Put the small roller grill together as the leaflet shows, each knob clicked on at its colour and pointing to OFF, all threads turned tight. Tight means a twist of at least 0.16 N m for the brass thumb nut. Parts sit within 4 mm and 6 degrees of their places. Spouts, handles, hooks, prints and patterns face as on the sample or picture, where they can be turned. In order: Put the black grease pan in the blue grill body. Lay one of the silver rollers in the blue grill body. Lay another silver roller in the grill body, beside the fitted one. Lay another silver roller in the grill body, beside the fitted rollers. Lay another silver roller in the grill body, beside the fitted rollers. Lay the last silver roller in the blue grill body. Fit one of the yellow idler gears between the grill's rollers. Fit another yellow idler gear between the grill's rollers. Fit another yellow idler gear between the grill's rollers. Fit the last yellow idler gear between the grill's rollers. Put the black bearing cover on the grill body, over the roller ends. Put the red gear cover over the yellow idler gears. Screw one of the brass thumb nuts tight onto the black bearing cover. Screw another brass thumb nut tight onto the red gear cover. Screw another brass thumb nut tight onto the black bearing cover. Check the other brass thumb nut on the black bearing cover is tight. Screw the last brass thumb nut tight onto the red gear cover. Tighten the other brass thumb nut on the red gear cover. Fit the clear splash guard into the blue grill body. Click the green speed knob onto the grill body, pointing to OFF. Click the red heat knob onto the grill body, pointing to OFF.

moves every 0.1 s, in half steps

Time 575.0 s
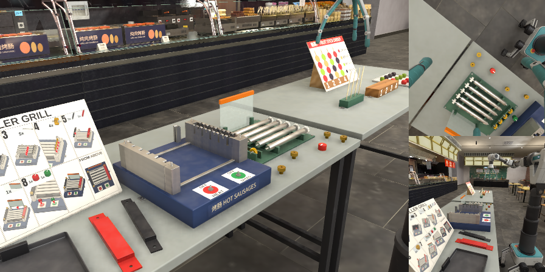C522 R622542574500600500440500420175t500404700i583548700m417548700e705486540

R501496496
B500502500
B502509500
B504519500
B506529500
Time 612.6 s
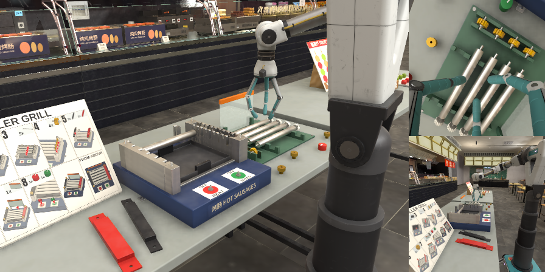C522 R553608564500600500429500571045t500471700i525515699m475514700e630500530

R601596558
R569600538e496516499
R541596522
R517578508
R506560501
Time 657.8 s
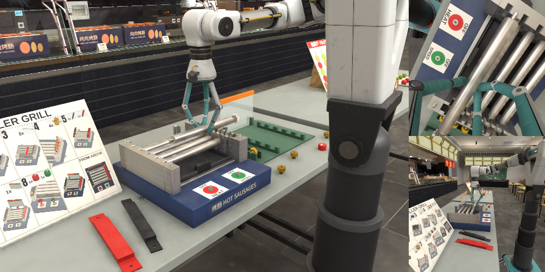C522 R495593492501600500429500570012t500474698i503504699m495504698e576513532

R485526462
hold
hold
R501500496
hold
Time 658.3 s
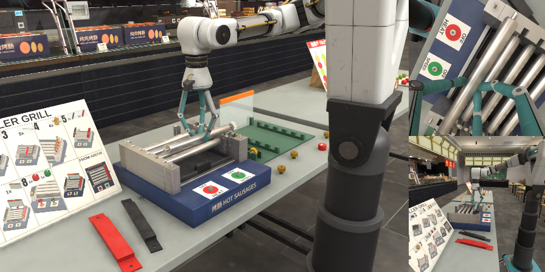C522 R493597487500600500429500570012t500474698i503504699m495504698e573516531

hold
hold
hold
R500498498
R500500498
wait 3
R499508496502500498500
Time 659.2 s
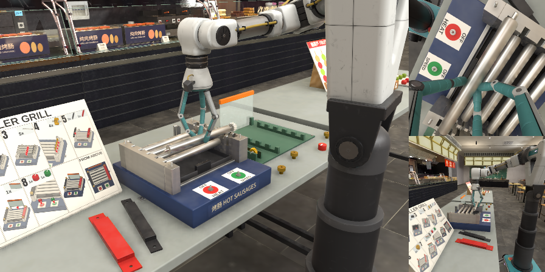C522 R493598487500600500429500570012t500474698i503504699m495504698e573516530

R497518495
R497530495502498498500
R496534497502498498500
R498540498
R499544496
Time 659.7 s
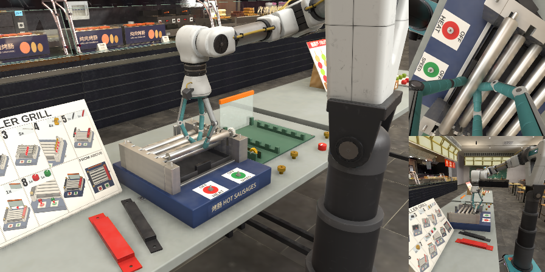C522 R493603487501600501428500570012t500474698i503504699m495504698e572519529

R501548496
R500544498
R500530498
hold
hold
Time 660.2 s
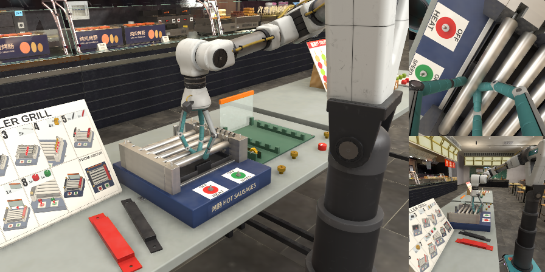C522 R493611487502600501428500570012t500474698i503504699m495504698e572523528

R501500496
hold
hold
hold
R505498495t500515496i483488491m516490492
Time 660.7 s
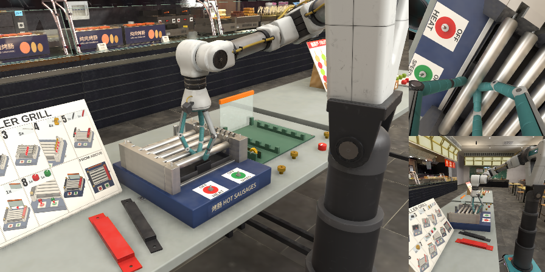C522 R493611487502600501428500570012t500474698i503504699m495504698e572523528

R507498493t500511498i492494495m507495496
R509498491t500504500i509503500m492504500
R510498489t500499501i519509501m482509501
Ri521508501m481508501
R505498493t500497501i519507501m483506501
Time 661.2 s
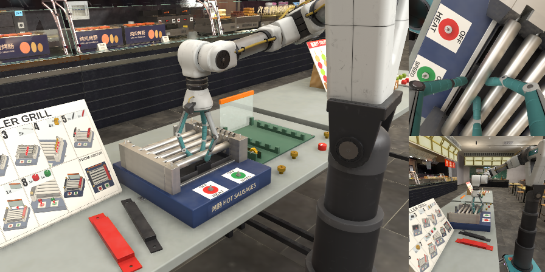C522 R494611486502600501428500570039t500473699i522513699m478513699e572523528

Rt500499500i507503500m490504500
Ri501501500m494503501
Ri498500500
Rm499502501
R500494498t500502500i498500500m500502500
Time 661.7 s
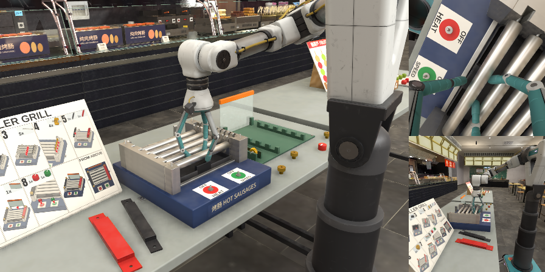C522 R494611486502600501428500570045t500473699i525514699m472514700e572523528

R500472498t500504500i496498500m507498500e501480508
R502446500500498500500t500504500i496498500m511496500
R516428514500486500500t500504500i496498500
R538422535500470500500t500504500i496498500m505498500
R568432566500446500500t500501500i499499500
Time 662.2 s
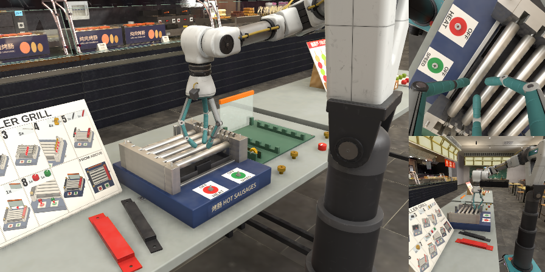C522 R497601489501600502422500563029t500479699i519511699m483510699e575518530

R594444594500426500500t500505499i493496498m507496498
R610458612498408500500t500501500i499499500m500499500
R621470620498396500500t500504499i495497498m505497498e661434518
R622484624498388500500t500498501i501501501m497502501e661438506
R622502624500382500500e656448493
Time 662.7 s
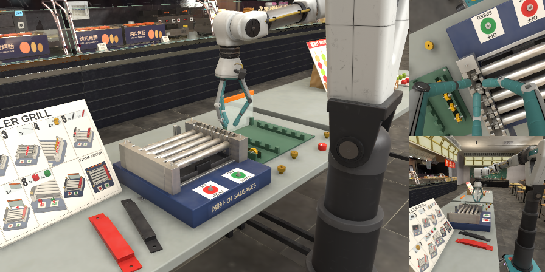C522 R519595512500600501400500504023t500481699i516509698m485509699e602506536

R615534617500384500500t500498501e635466484
R605564605500388500500e608482481
R584598582500398498500e565500485
R561618559500412498500
R536614533502434500500
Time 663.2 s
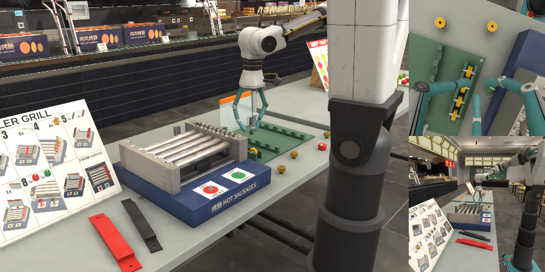C522 R536610529500600499420500440026t500480700i517510699m483510699e621502533

R518592515502454500500
R507558505
hold
hold
hold
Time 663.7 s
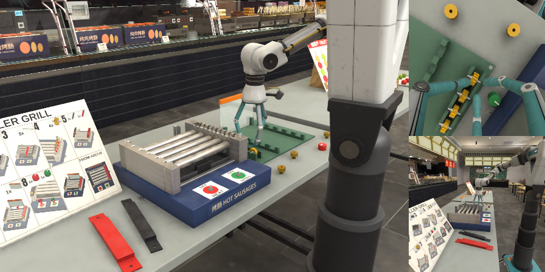C522 R538620531500600500430500429026t500480700i517510699m483510699e620506533

hold
hold
R501512496
R503524496
R502534498
R502534498
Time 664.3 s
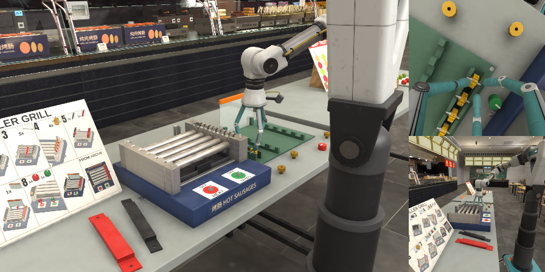C522 R538624531500600500430500429026t500480700i517510699m483510699e619507532

R500524498
hold
hold
hold
Rt500503500i498499500m502499500
Rt500505500i496498500m504497500
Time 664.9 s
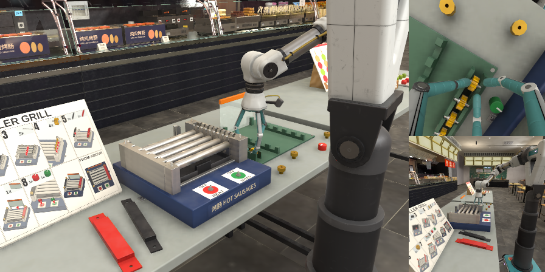C522 R538626531500600500430500429026t500481700i516510699m484510699e618509532

Rt500505500
Rt500501500i496498500m504498500
Ri497497500m504498500
Rt500499500i497497500m504498500
Ri497498500m504498500
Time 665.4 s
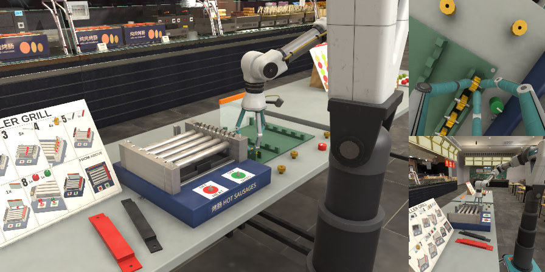C522 R538626531500600500430500429014t500483700i511506699m490506699e618509532

Ri496498500m504498500
Ri496498500m504497500
Ri496498500m504497500
Rt500502499i499499499m502499499
Rt500507498i495497498m506497497
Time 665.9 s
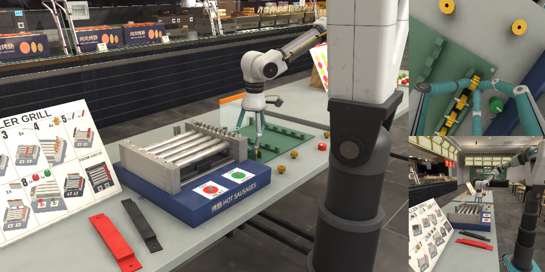C522 R537626531500600500430500429010t500482700i507504699m493504700e618509532

Rt500512496i491494496m510494495
Rt500512496i488492495m512492494
Rm511491495
Ri490492495
hold
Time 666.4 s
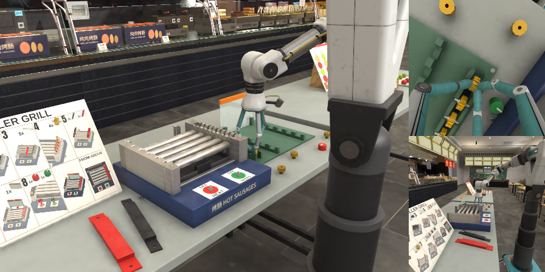C522 R538627531500600500430500429006t500484699i505504699m495504699e618509532

hold
R500480498
R501458496
R495424493
R488398486i491491495m510490495
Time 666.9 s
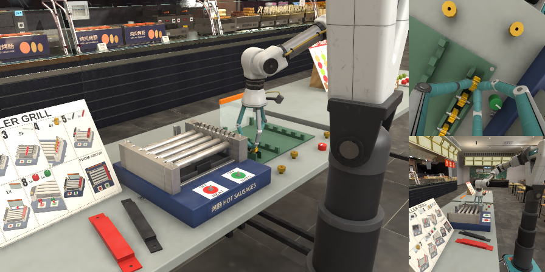C522 R538622531500600500430500429006t500484699i505504699m495504699e619507532

R466378467e501462506
R445370448
R419376428
R405392414
R403418412
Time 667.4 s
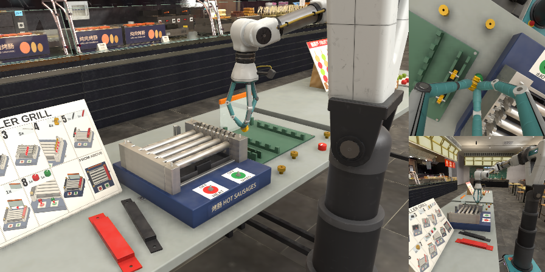C522 R526599522499600500430500429006t500484699i505503698m495503698e614502535

R410446419
R434484438
R457512460e453514502
R481520477i492491496m509490496e478506501
R491514489
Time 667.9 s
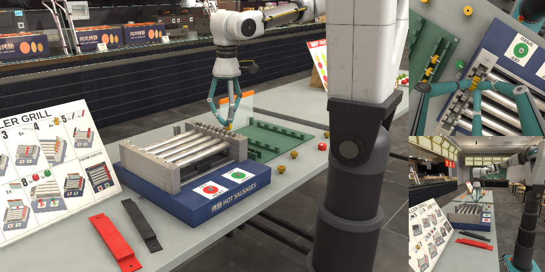C522 R514595511500600500430500429006t500484699i505503698m495503699e600504536

hold
hold
hold
hold
R500510498498504502500
R500522500498508502500
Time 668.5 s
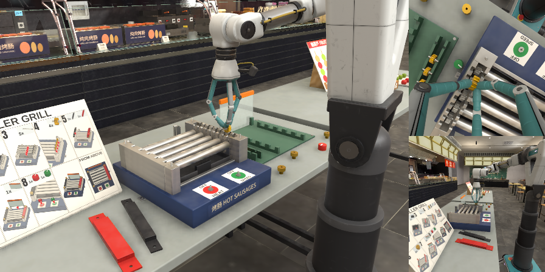C522 R513596510499600500430500429006t500483699i505503698m495503699e599504536

R500532500
R500532500i492492496m508490495
R500522498500502502500
hold
hold
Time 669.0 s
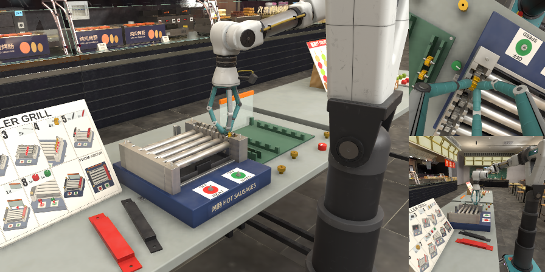C522 R513602511499600499427498431006t500483699i505503698m495503699e600506536

hold
hold
Rt500506498i496496498m504495498
Rt500499500i500500501m500500501
Ri501501500m499501500
Rt500499500i501501500m498501500
